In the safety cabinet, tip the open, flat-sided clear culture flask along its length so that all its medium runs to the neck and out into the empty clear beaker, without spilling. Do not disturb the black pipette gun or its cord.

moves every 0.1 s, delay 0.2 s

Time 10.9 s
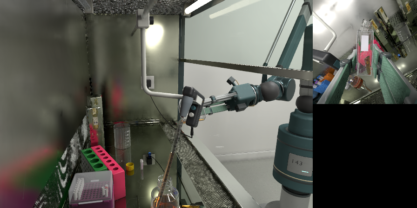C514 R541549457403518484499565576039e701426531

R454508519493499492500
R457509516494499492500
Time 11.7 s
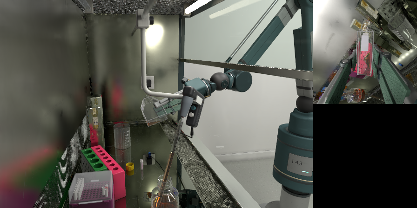C514 R502556474410533472511579560039e684430535

R460513512494497499500
R467511509495498500500
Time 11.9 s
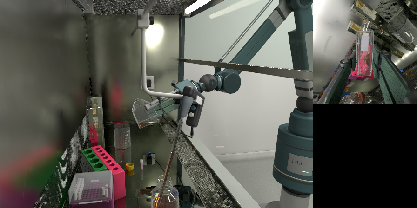C514 R493559478412533467510582556039e676433535

R476508507497498500500
R485505504498499500500
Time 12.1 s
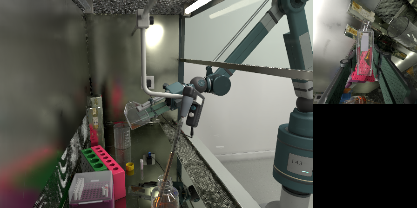C514 R484561481413532463509585552039e667436535

R493502503499500500500
R498501501
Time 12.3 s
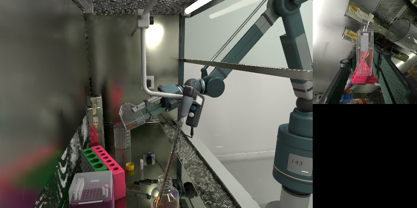C514 R479563482413531461508586551039e662439536

hold
hold
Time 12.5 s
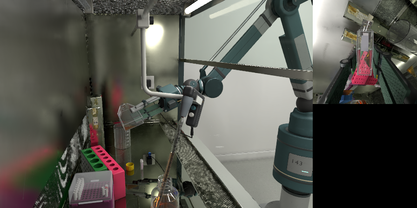C514 R478563483413531461508586550039e660439536

R498501498496502498500
R497502496491503496500
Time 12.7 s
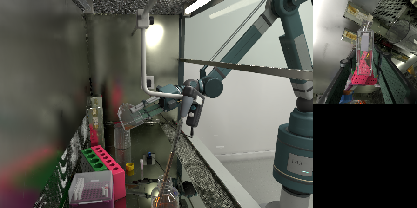C514 R478563483413531461509586550039e660439536

R495503494488504495500
R494503495487504494500
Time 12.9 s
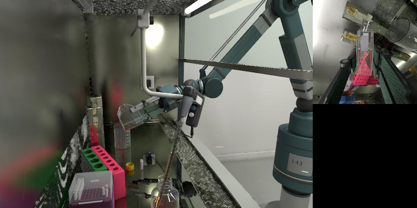C514 R478564482413531462511588546039e660440536

R494503495486505494500
R494502496485505494500
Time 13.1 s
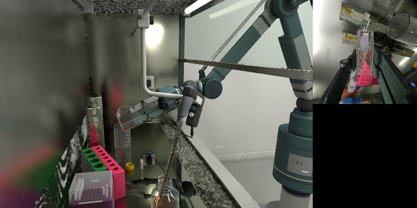C514 R477564481413531461516592537039e658440535

R494501496484505494500
R494500498484505495500
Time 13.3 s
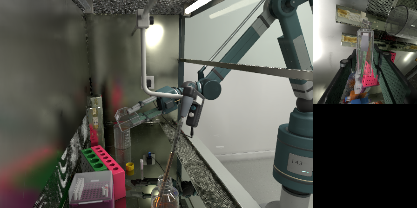C514 R475565480413530461522594525039e657441535

R495498500485505496500
R495497502486504496500
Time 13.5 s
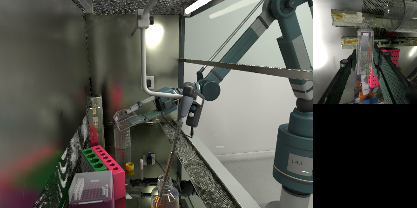C514 R474565479413529461527596512039e655442534

R497496503488503497500
R497496502490503497500
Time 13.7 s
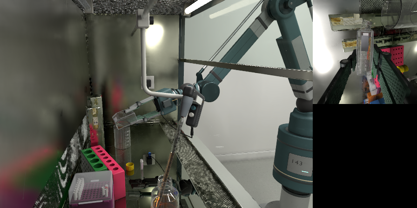C514 R473565479412527461529596500039e654443534

R498495503490503498500
R497495504490503498500
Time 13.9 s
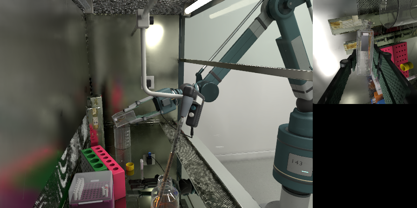C514 R472564480412525460532594490039e653443534

R498494504490502498500
R498494504490502498500
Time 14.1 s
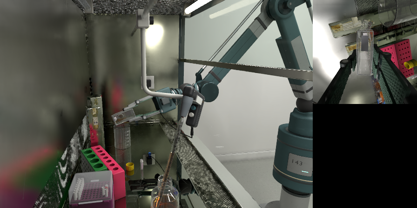C514 R472563481411524461533593482039e653443534

R498493504490502498500
R498493504491502498500
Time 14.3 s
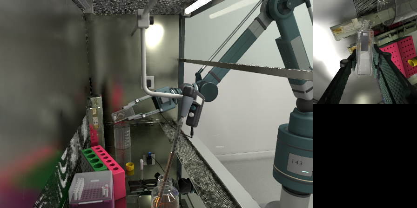C514 R471561482411522460534590475039e653443535

R499493505490502498500
R499493506490502498500
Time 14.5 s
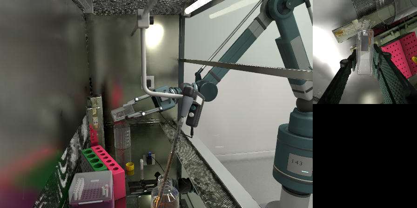C514 R470560482411521460535588467039e653443535

R499493506490502499500
R499492506490502498500
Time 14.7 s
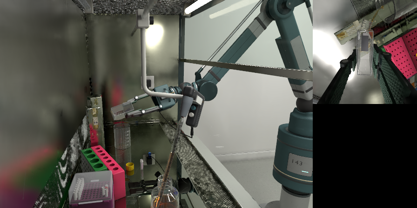C514 R470558484411519460536584460039e654443536

R498492507489502498500
R499490508489502498500
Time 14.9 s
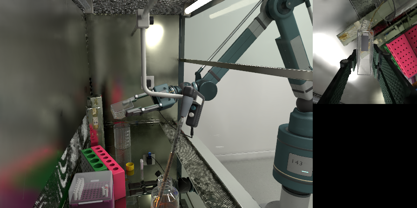C514 R470557485410517460536580453039e654443537

R499489508489501498500
R499488508488501498500
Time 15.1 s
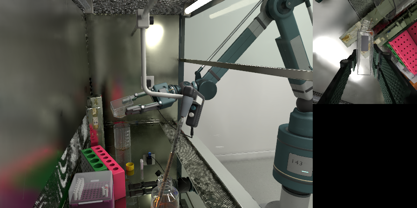C514 R470555487410515460537575446039e654442537

R498488509486502498500
R499488511485502498500
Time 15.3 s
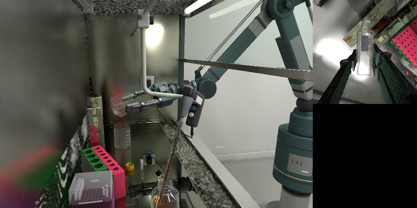C514 R470552489410514459538569439039e655442538

R498487513485502497500
R498487513484502497500
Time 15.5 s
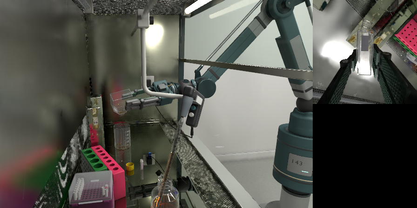C514 R469549491409511459538561431039e655442539

R498488513483502497500
R497489514483502497500
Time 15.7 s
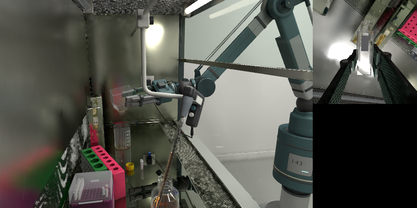C514 R469546494409508459539551424039e656441540

R496489515483502497500
R496490515484502497500
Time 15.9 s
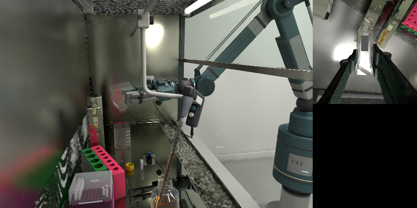C514 R469544497409505460539540417039e656441541

R496492514484502497500
R495494513484502496500
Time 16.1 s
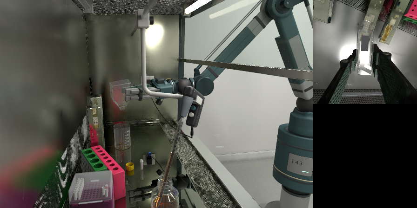C514 R468541500408502460539527412039e656441542

R495496513486502496500
R496497511488502497500
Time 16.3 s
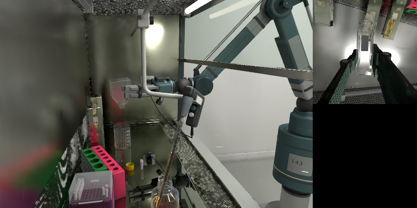C514 R467540503408500462538515409039e656441543

R498498506493501499500
hold
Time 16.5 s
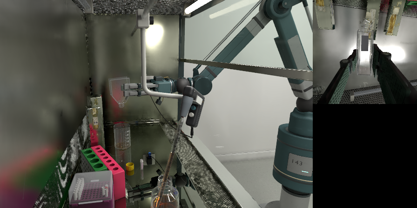C514 R466539506407498463537504407039e656441544

hold
R500500500
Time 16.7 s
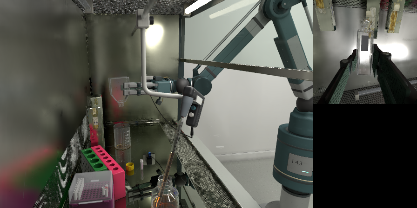C514 R466539507407497463537500407039e655441544

hold
R500500500500500499500
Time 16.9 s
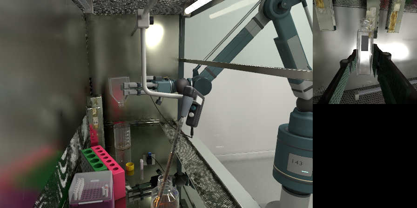C514 R466539507407497463537501407039e655441544

hold
hold
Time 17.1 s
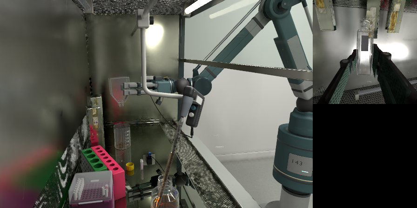C514 R466539507407497463537501407039e655441544

hold
hold
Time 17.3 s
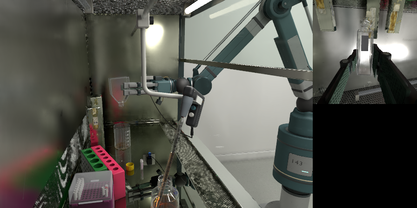C514 R466539507407498463537500407039e655441544

R503498497503500503500
R506495494508500505500
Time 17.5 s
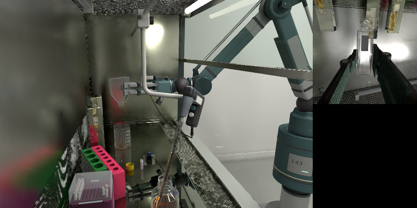C514 R466539507407498463537500407039e655441544

R509494490513500508500
R511494487517499510500
